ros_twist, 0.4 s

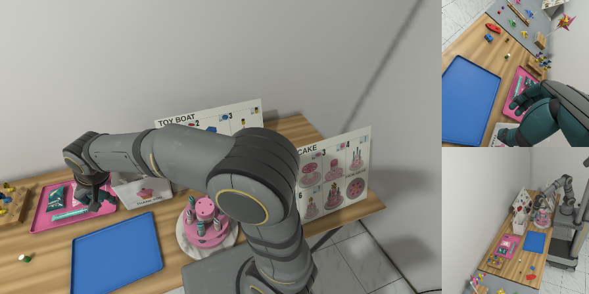R 354 327 268, 0 -25 -97, 37 90 -24, 32, tips 12 17 104, 18 62 106, 3 61 105. Base. Camera 14 133 772, 63 -22 -75, -33 -94 0

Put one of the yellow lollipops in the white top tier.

twist: {linear: {x: 0.000, y: 0.003, z: -0.001}, angular: {x: 0.00, y: 0.00, z: 0.00}}
gripper: {position: 0.031}
thumb: {thumb_x: 0.000, thumb_y: 0.000, thumb_z: 0.000}
index: {index_x: 0.000, index_y: 0.000, index_z: 0.000}
middle: {middle_x: 0.000, middle_y: 0.000, middle_z: 0.000}
cmd_vel: {linear: {x: -0.008, y: 0.264}, angular: {z: 0.004}}
